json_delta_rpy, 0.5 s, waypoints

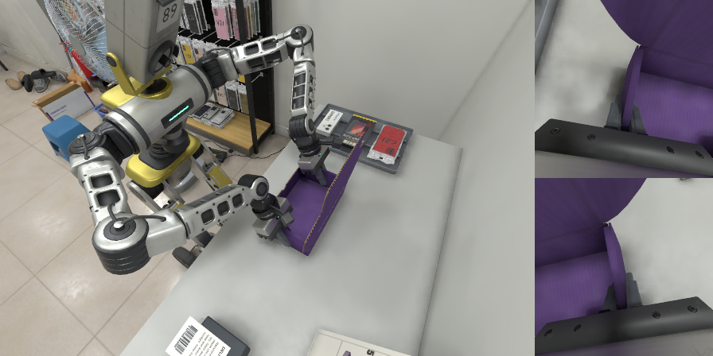R 513 -75 25, 49 0 -87, -1 -100 0, 9. L 511 171 32, 47 0 -88, 0 -100 0, 9. Base. Camera 655 -351 702, -36 51 -78, 84 54 -4

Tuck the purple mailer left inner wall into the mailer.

{"right": {"position": {"x": 1.0, "y": -0.3, "z": -7.5}, "rotation": {"roll": 0.0, "pitch": 0.0, "yaw": 0.1}, "grip": 0.22}, "left": {"position": {"x": 3.2, "y": 0.8, "z": -16.4}, "rotation": {"roll": 0.0, "pitch": -0.1, "yaw": 0.0}, "grip": 0.07}, "base": {"forward": 0.1, "left": 0.0, "turn_left": 0.0}}
